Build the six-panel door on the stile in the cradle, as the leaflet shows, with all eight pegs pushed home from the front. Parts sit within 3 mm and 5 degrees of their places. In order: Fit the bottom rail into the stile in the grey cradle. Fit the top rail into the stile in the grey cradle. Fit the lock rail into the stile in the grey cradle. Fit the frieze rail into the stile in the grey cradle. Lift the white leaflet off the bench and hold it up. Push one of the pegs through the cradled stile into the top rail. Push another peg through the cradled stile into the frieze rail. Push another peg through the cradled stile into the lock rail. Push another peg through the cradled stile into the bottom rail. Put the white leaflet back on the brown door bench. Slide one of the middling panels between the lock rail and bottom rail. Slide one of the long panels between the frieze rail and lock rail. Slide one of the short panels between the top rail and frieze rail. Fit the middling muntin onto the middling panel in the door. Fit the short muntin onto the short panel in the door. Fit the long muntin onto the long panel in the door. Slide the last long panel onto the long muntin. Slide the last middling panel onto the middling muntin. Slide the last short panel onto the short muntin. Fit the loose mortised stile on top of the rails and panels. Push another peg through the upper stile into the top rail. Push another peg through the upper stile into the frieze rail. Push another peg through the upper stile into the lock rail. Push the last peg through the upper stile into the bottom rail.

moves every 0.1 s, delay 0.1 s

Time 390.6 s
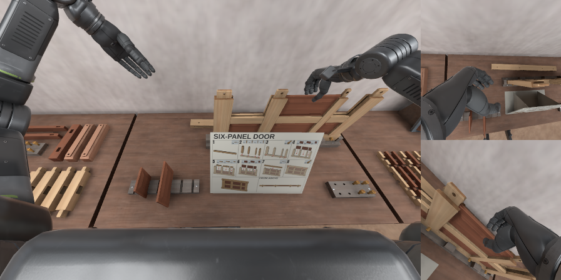C555 R597584362514599508483495598026t515526624i521567625m504567625r488568622l472570609e632546266 L449557358568565465519439423050t515486625i521421626m504421626r488420622l473418609e389549294 E500555

R488458492500499500500
R473468484500495498500
R458484476499491495500
R450498473498488494500e497492506
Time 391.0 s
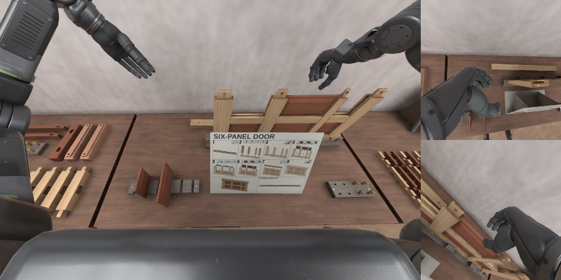C555 R590568358515598508479495598030t515524624i521569626m504569625r488570622l472571609e631543268 L449557358568565465519439423050t515486625i521421626m504421626r488420622l473418609e389549294 E500555

R448504472498487494500
R449509472498487495500
R448511473497487495500
R449512474497487496500
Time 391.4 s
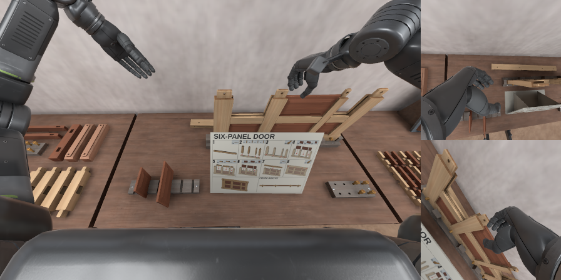C555 R569570347522597510461500592030t515524624i521569626m504569625r488570622l472571609e629540271 L449557358568565465519439423050t515486625i521421626m504421626r488420622l473418609e389549294 E500555

R448513474497487496500
R449513474496487496500e482493527
R450513475496487497500e478493529
R449514475496487497500e475493531
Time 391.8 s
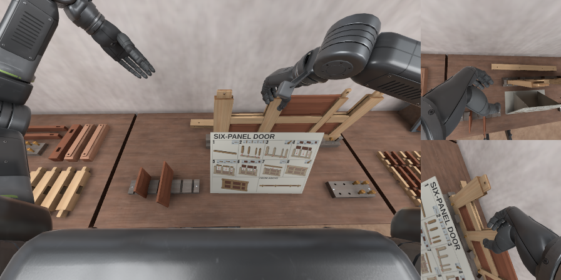C555 R548574336526596510445507583030t515524624i521569626m504569625r488570622l472571609e623539281 L449557358568565465519439423050t515486625i521421626m504421626r488420622l473418609e389549294 E500555

R449515474496487498500
R449514475495487498500
R449514475495487499500
R448515475495487499500
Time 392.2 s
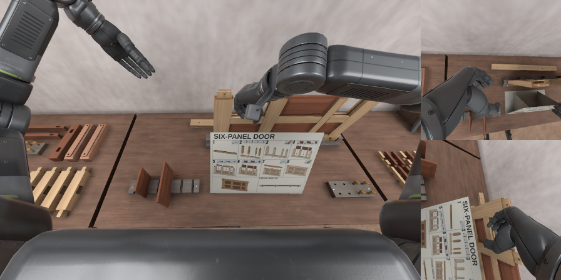C555 R527580326528596509431514571030t515524624i521569626m504569625r488570622l472572609e611537294 L449557358568565466519439423050t515486625i521421626m504421626r488420622l473418609e389549294 E500555

R449515476496487499500
R449515476495487500500e456500527
R450515477495487501500
R450515477495486502500
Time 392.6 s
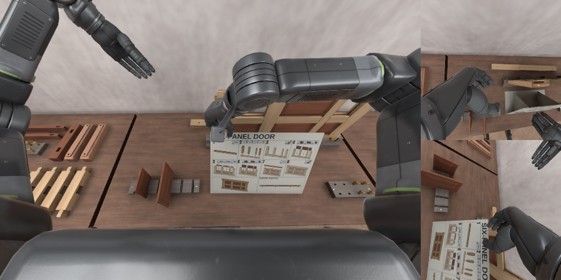C555 R509585317528596508421519558030t515524624i521569626m504569625r488570622l472572609e594537307 L449557358568565465519439423050t515486625i521421626m504421626r488420622l473418609e389549294 E500555

R450516477495486502500
R450516478495486502500
R450516478495486503500
R450517478495485504500e455514508
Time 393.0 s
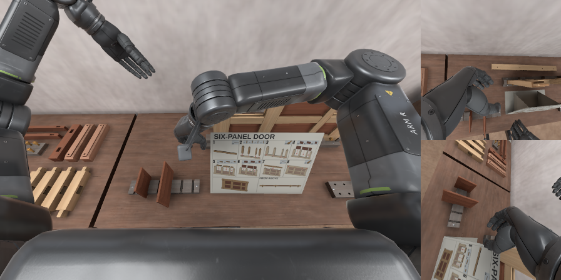C555 R486593307525597506410521537030t515524624i521569626m504569625r488570622l472572609e575541314 L449557358568565465519439423050t515486625i521421626m504421626r488420622l473418609e389549294 E500555

R451518479495485504500 Le499499499
R452520479495485505500
R452521480495485506500
R456529482495484507500
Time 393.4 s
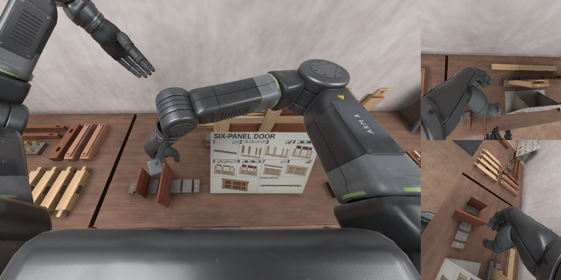C555 R465599298519598503403518516030t515524624i521569626m504569625r488570622l472572609e557547317 L449556358568565466519439423050t515486625i521421626m504421626r488420622l473418609e389548294 E500555

R462535484496485507500
R477542490497490506500e487541494
R491543496e496544492
R500529499500499501500e502530494
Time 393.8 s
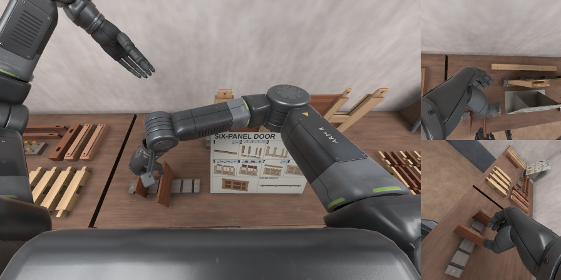C555 R451614292511599500401511498030t515524624i521569626m504569625r488570622l472572609e546560315 L449557358568565466519439423050t515486625i521421626m504421626r488420622l473418609e389549294 E500555

R502512500e502511498
hold
hold
R501500499
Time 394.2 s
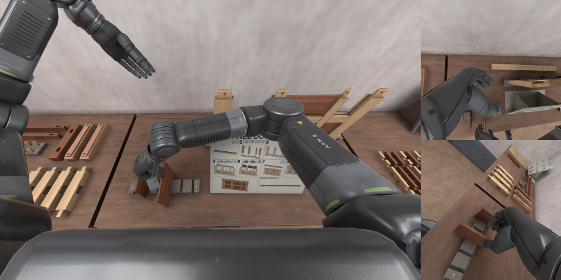C555 R451619293511599500401511497030t515524624i521569626m504569625r488570622l472572609e546568314 L449557358568565466519439423050t515486625i521421626m504421626r488420622l473418609e389549294 E500555

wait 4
R502501499
hold
hold
hold
R502510500500500501500e503515496
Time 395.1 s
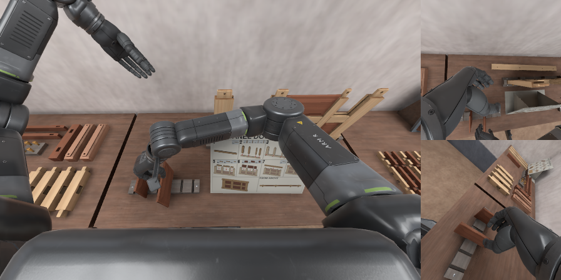C555 R451620292511599500401511498030t515524624i521569626m504569625r488570622l472572609e546568314 L449557358568565465519439423050t515486625i521421626m504421626r488420622l473418609e389549294 E500555

R502521501e505526493
R502531501e504532490
R501534500e503536487
R501531499e502530488
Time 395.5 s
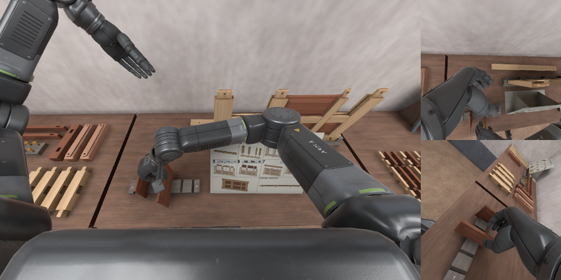C555 R452627293510600500401510498030t515524624i521569626m504569625r488570622l472572609e547576311 L449557358568565466519439423050t515486625i521421626m504421626r488420622l473418609e389549294 E500555

R501523499e503518492
R501513500
R501506499
R501503499
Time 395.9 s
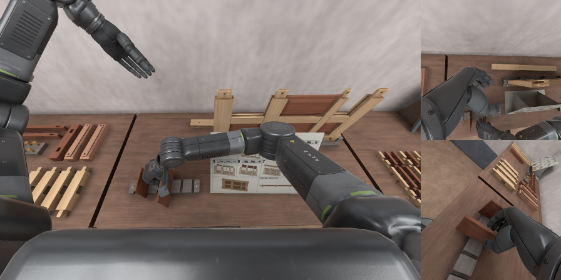C555 R452636293510600500401510498030t515524624i521569626m504569625r488570622l472572609e548585308 L449557358568565466519439423050t515486625i521421626m504421626r488420622l473418609e389549294 E500555

hold
hold
Rt500504500i500497500m500498500r500496500l500497500
Rt500506500i500495500m500495500r500494500l500495500
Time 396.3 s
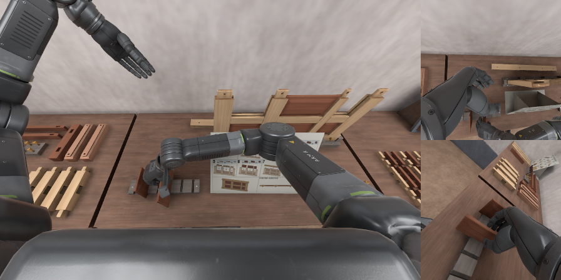C555 R452637293510600500401510498030t515524624i521569626m504569625r488570622l472572609e548585308 L449557358568565465519439423050t515486625i521421626m504421626r488420622l473418609e389549294 E500555

Ri500494500r500494500l500495500
Rt500505500i500494500m500495500r500494500l500495500
Rt500504500i500494500m500495500r500494500l500495500
Rt500504500i500494500m500495500r500494500l500495500
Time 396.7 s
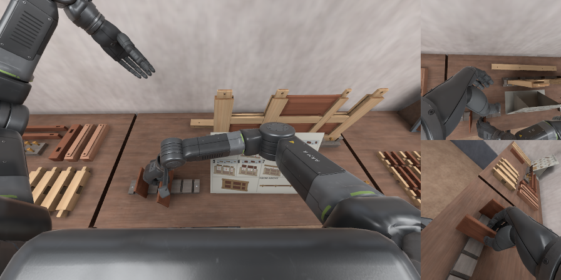C555 R452637293510600500401510498016t515531624i521562626m504563625r488562622l472565609e548585308 L449557358568565466519439423050t515486625i521421626m504421626r488420622l473418609e389549294 E500555

Rt500505500i500494500m500495500r500494500l500495500
Rt500505500i500494500m500495500r500494500l500495500
Rt500500499i500499499m500495500r500494499l500495500
Rt500500499m500495500r500499499l500495500
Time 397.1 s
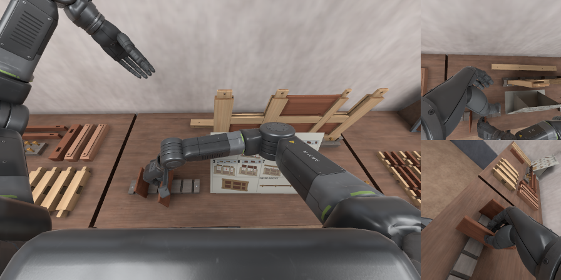C555 R452637293510600500401510498009t515533625i521557626m504558625r487556622l472559609e548585308 L449557358568565466519439423050t515486625i521421626m504421626r488420622l473418609e389549294 E500555

Rt501509497i499495498m500500499r500498499l500494500
Rt502519495i499491498m501499499
Rt502524492i499488496m501497497r500498499
Rt502523492i499488496m501495498r501496498
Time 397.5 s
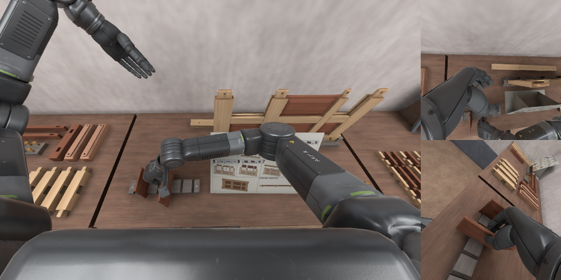C555 R452637293510600500401510497007t515534625i521555626m504556625r487554622l472553610e548585308 L449557358568565466519439423050t515486625i521421626m504421626r488420622l473418609e389549294 E500555

Ri499487495l501498499
hold
Rm500497498r500497499
Rr500498499
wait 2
R501497499
R501492499
R500488499
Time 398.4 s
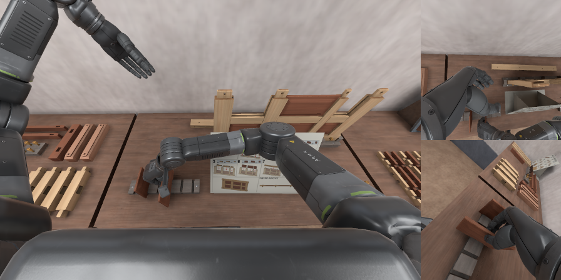C555 R452637293510599500401510497005t515535625i520555626m504555624r487554621l472552609e548585308 L449557358568565465519439423050t515486625i521421626m504421626r488420622l473418609e389549294 E500555

R500485500
R500482499
R501481499
R501479499
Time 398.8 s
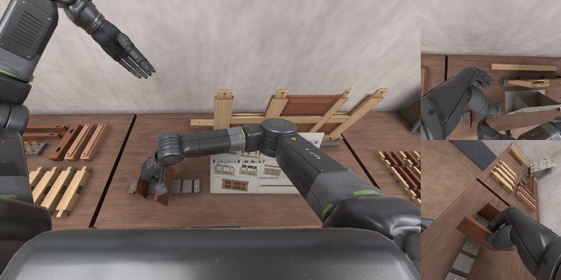C555 R452630293510600500401510498004t515536624i520555626m504555624r487554621l473551609e548582309 L449557358568565465519439423050t515486625i521421626m504421626r488420622l473418609e389549294 E500555

R501477500
R501474499i500486495m500498500r501497499
R501471499
R501466499e497476508
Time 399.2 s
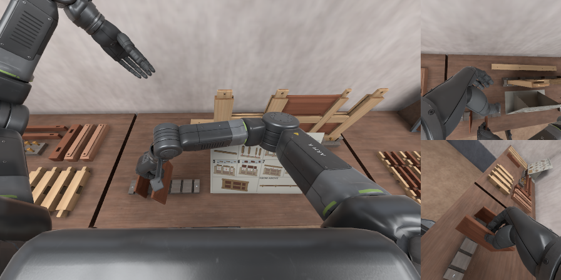C555 R452620293510600500400510498005t515536624i521555626m504555625r488554622l473551609e547578311 L449557358568565465519439423050t515486625i521421626m504421626r488420622l473418609e389549294 E500555

R501463499e497462511
R501458499e498448512
R502453500501501500500e500440510
R508450506501507499500e504443506
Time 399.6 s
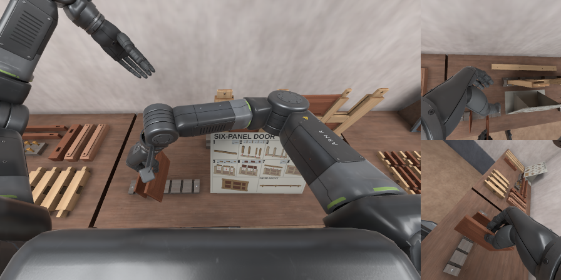C555 R452604293510600500400510498004t516536624i522555626m504555625r488554622l473551609e546564315 L449557358568565465519439423050t515486625i521421626m504421626r488420622l473418609e389549294 E500555

R516452513501514498500e512454503 Le500501500
R524457521501518498500e521466501
R531463526502519498500e528473500
R535469529502519498500e531476498
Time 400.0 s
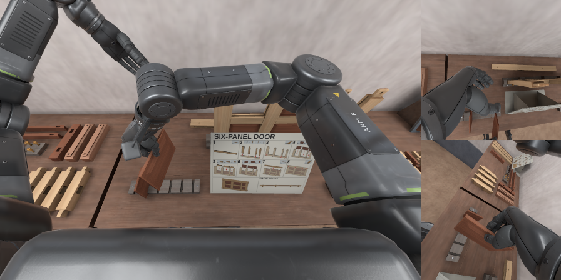C555 R457587298512599500402511514004t516536624i522555626m504555625r488554622l473551609e551544317 L449557358568565466519439423050t515486625i521421626m504421626r488420622l473418609e389549294 E500555

R537470530503519499500t501520493i498486494r500496498
R538473531503519499500
R539473531503519500500e532488494
R539476530502518500500e531494494
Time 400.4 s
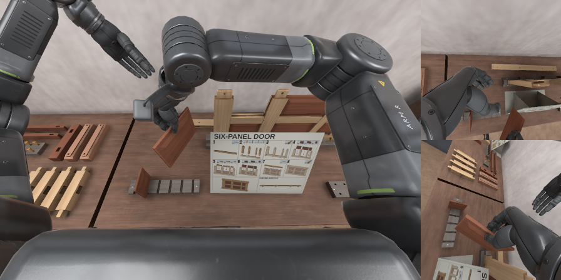C555 R472575311513599500409512540004t516536625i521555626m504555625r487554621l473551609e565535315 L449557358568565465519439423050t515486625i521421626m504421626r488420622l473418609e389549294 E500555

R540476531502518500500e531492492
R541476531503519500500
R541477530503518501500
R541477529502518501500i499485493
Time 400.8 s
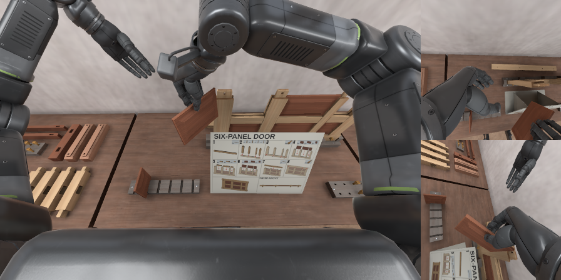C555 R487565324512599500423510563004t516536625i521555626m504555625r487554621l473551609e578532312 L449557358568565465519439423050t515486625i521421626m504421626r488420622l473418609e389549294 E500555

R541476530502518502500
R542477529502518502500
R543477529502518502500
R542478528502518502500
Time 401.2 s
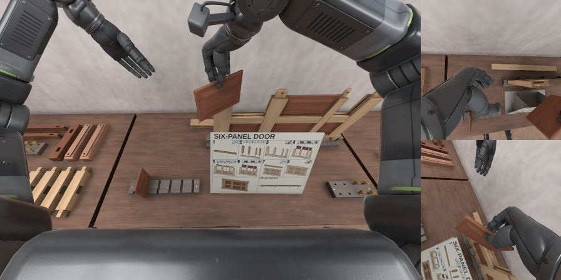C555 R506554338509600500444505583004t516536625i522554626m504555625r487554621l473551609e589529307 L449557358568565465519439423050t515486625i521421626m504421626r488420622l473418609e389549294 E500555

R543477528502518503500e520493487
R543478527502518504500e519494487
R544479527502518504500e517493487
R544481527501518504500
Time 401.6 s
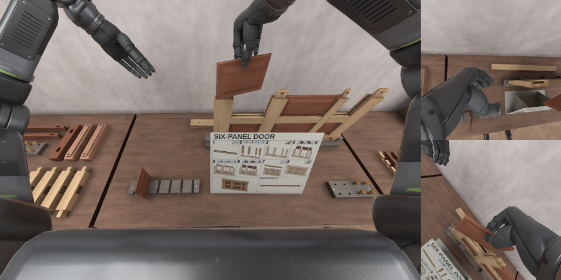C555 R523545350504600500467501594004t516536625i522554626m504555625r487554621l473551609e598527302 L449557358568565466519439423050t515486625i521421626m504421626r488420622l473418609e389549294 E500555

R542485526501518504500
R532503518501512503500
R519521510
R508521503500501500500
